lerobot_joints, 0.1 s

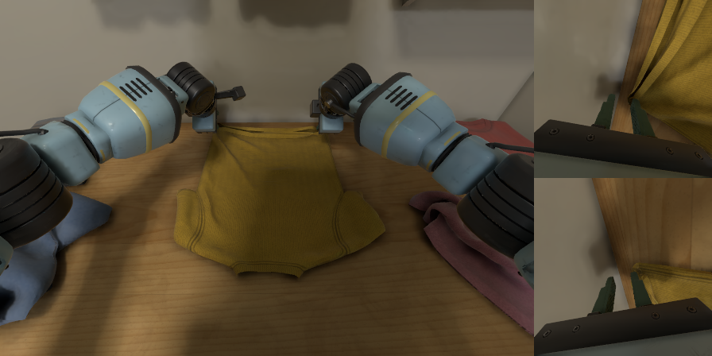R joints 112 12 -72 48 -134 59 130, 819 -147 35, 67 1 -74, -74 1 -67, 28. L joints 116 12 -83 45 55 -55 -48, 823 142 36, 67 -1 -74, -74 -1 -67, 28. Torso joints 303. Base. Head 0 45. Camera 227 0 406, 71 0 -71, 0 -100 0
{"right_j1.pos": 112.0, "right_j2.pos": 12.3, "right_j3.pos": -71.9, "right_j4.pos": 48.3, "right_j5.pos": -134.2, "right_j6.pos": 59.1, "right_j7.pos": 130.2, "right_grip.pos": 25, "left_j1.pos": 116.4, "left_j2.pos": 11.5, "left_j3.pos": -82.6, "left_j4.pos": 45.4, "left_j5.pos": 54.5, "left_j6.pos": -54.9, "left_j7.pos": -47.6, "left_grip.pos": 26, "t1.pos": 303.5, "forward.pos": 0.0, "left.pos": 0.0, "turn_left.pos": 0.0, "pan.pos": -0.1, "tilt.pos": 45.0}

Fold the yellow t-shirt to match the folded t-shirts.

{"right_j1.pos": 113.6, "right_j2.pos": 11.2, "right_j3.pos": -71.2, "right_j4.pos": 46.0, "right_j5.pos": -132.8, "right_j6.pos": 60.0, "right_j7.pos": 128.2, "right_grip.pos": 25, "left_j1.pos": 117.6, "left_j2.pos": 10.5, "left_j3.pos": -81.8, "left_j4.pos": 43.2, "left_j5.pos": 55.4, "left_j6.pos": -55.4, "left_j7.pos": -49.4, "left_grip.pos": 26, "t1.pos": 303.5, "forward.pos": 0.1, "left.pos": 0.0, "turn_left.pos": 0.0, "pan.pos": -0.1, "tilt.pos": 44.9}
